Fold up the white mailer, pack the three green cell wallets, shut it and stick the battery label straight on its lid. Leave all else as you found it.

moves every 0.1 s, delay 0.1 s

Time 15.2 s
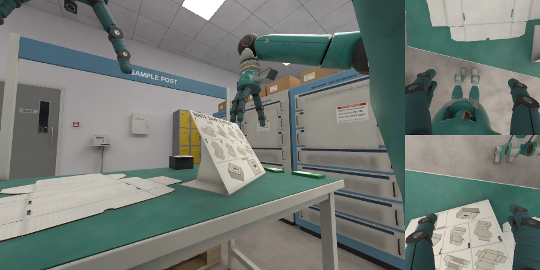C496 R539485362500600500424500435126t500425646i512574647m488574647e596454323 L452467299501600500574499567126t500575645i512426647m488426647e415427238 E459496

hold
R500497500 L500497500
R500491499e500495500 L501491500e498500503
R500483499501500500500e500487500 L501483499e497496505
R500476500e500480499 L501476499501500501500e499489504
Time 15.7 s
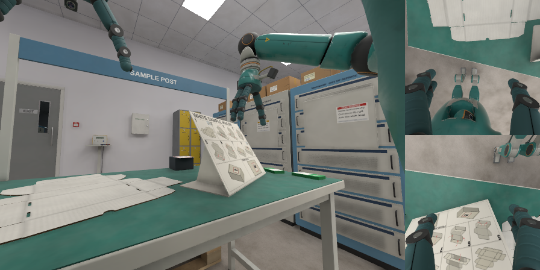C496 R539484361500600501424500435126t500425646i512574647m488574647e596455323 L453466299501600500574499567126t500575645i512426647m488426647e415429238 E459496

R501471500e499477499 L501472499e502485502
R501472499500500501500e499476498 L501473499e504484501
R501478499e501476496 L500478500e503484500
R501480500501500500500e502475495 L500480500e503483499
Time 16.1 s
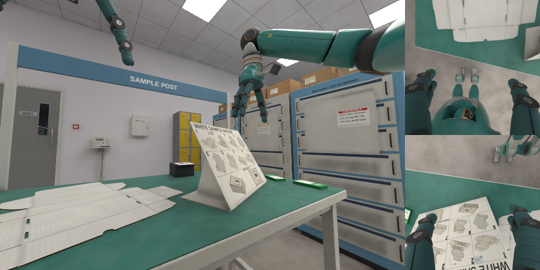C496 R540482360498600501424499435126t500425646i512574647m488574647e597455321 L454464298499600501574500567126t500575645i512426647m488426647e417432238 E459496

R500479500e501472495 L501479500501500500500e504481497
R500478499e501470494 L501478499e505480497
R500478499e501467493 L500478499e506479496
R500478500e501463490 L500478500e508479496
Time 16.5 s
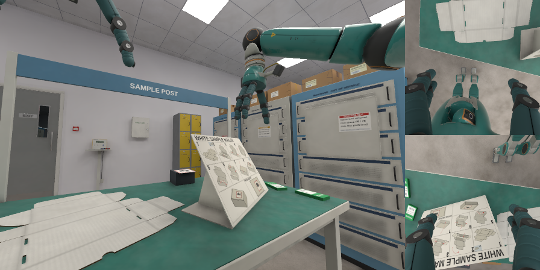C496 R542484359499600502424500434126t500425646i512574647m488574647e598453318 L455466296499600502574499567126t500575645i512426647m488426647e420435236 E459496

R499480500e500458488 L499481501e509481496
R499486501499500500500e498453484 L499489502499500500500e509485496
R499496502499501499500e495462487 L498498503499500499500e506494498
R500505503499501498500e495481494 L498504502499500499500e500503501
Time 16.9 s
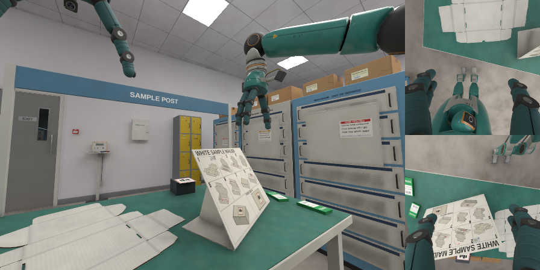C496 R542490358499600501424500434126t500425646i512574647m488574647e598447311 L456473296500600501574499567126t500575645i512426647m488426647e425441233 E459496

Re497497500 L498504502499500499500
hold
hold
hold
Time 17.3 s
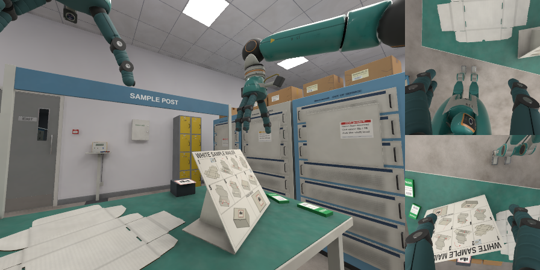C496 R542492359500600500424500435126t500425646i512574647m488574647e597446311 L455474296501600500574499567126t500575645i512426647m488426647e424442234 E459496

E500520
hold
hold
hold
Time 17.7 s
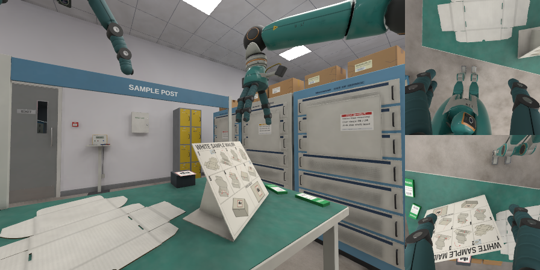C499 R542490358500600500424500435126t500425646i512574647m488574647e597445310 L455472296501600500574499567126t500575645i512426647m488426647e424441233 E459500

L500499499
hold
E507504
E529518
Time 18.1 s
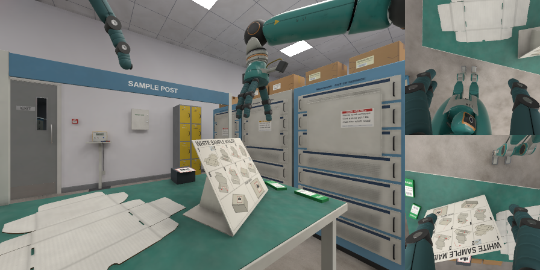C500 R543490358500600500424500435126t500425646i512574647m488574647e598445310 L456472296501600500575499566126t500575645i512426647m488426647e424440233 E459500

E561538
E594559
E615572
E619574
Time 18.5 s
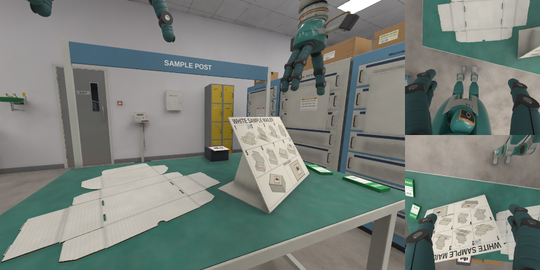C512 R583485335500600500407500463126t500425646i512574647m488574647e620440272 L481467305501600500592499538126t500575645i512426647m488426647e431435256 E478512

E604565
E572545
hold
hold
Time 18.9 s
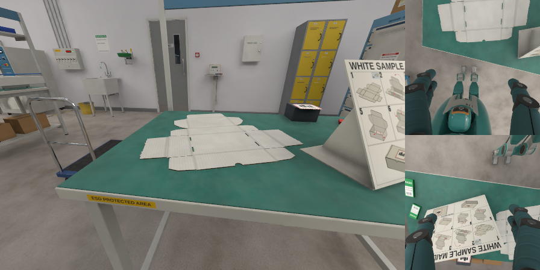C525 R618479298500600500400500499126t500425646i512574647m488574647e629434226 L511461307501600500600499503126t500575645i512426647m488426647e447429279 E499525

hold
hold
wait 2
Rt500501500i500499500m500499500 L498500500t500499500i500501500m500501500
Rt500509500i500491500m500491500 L488502500502500499500t500491500i500509500m500509500e483496499
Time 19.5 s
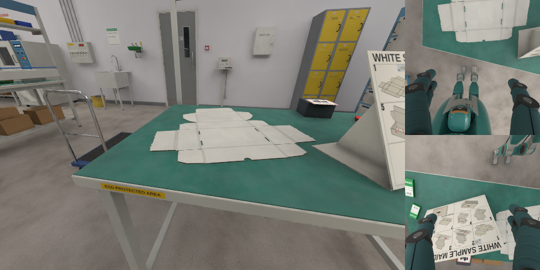C526 R619478296500600500400500501126t500425646i512574647m488574647e629433224 L513461307501600500600499501126t500575645i512426647m488426647e448429280 E500526

Rt500512500i500488500m500488500 L476505499504500497500t500488500i500512500m500512500e464494497
Rt500511500i500489500m500489500 L461509498505501495500t500489500i500511500m500511500e446499496
Rt500508499i500490499m500490499 L449511497506501494500t500492500i500511500m500511500
Rt500507500i500489500m500489500 L437516497507501494500t500493500i500511500m500511500
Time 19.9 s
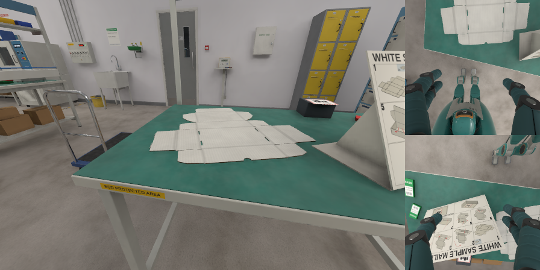C526 R619478296500600500400500501106t500437646i512561647m488561647e629433224 L500464306505600506600495500107t500563646i512439647m488439647e426429278 E500526

Rt500506500i500489500m500489500 L430516497509502493500t500494500i500511500m500511500
Rt500506500i500488500m500488500 L427516496510502492500t500494500i500511500m500511500
Rt500507500i500489500m500489500 L428516495509502492500t500494500i500511500m500511500
Rt500508500i500489500m500489500 L434515496508501493500t500493500i500511500m500511500
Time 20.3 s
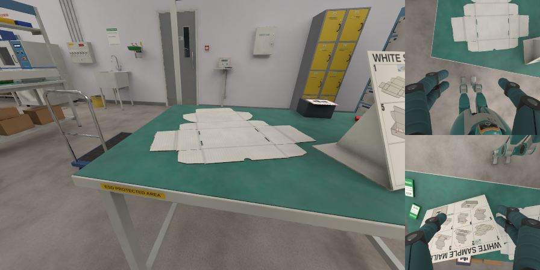C526 R619478296500600500400500501085t500445646i512547647m488547647e629433224 L471471305517597520599484496086t500555646i512452647m488452647e391438264 E500526

Rt500508500i500488500m500488500 L443514498507501495500t500492500i500511500m500511500
Rt500509500i500488500m500488500 L456510498506501496500t500491500i500512500m500512500
Rt500509500i500488500m500488500 L469507499504500497500t500491500i500512500m500512500
Rt500509500i500495500m500495500 L484504499t500491500i500511500m500511500
